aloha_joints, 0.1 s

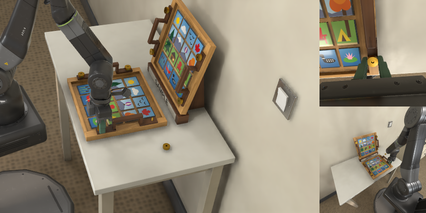R joints 31 34 114 0 33 -20, 326 -234 870, 0 0 -100, -19 -98 0, 23. Torso joints 455. Base. Camera -175 -1270 2019, 43 60 -67, 85 -52 8
[0.539, 0.586, 1.985, 0.005, 0.572, -0.352, 0.21, 0.455, 0.000, 0.000, 0.000]

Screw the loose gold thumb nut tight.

[0.538, 0.585, 1.988, 0.006, 0.568, 0.133, 0.12, 0.455, 0.000, 0.000, 0.000]
